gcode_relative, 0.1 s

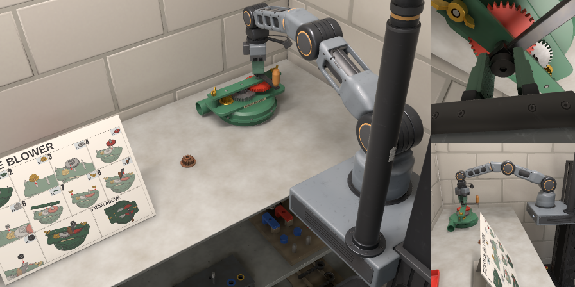R 683 -61 157, 0 0 -100, -84 55 0, 28. Base. Camera -552 787 1015, 69 -37 -62, -52 -85 -7

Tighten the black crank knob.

G91 G1 X0.0 Y0.0 Z0.0 A0.0 B0.0 C-3.6 S0.0
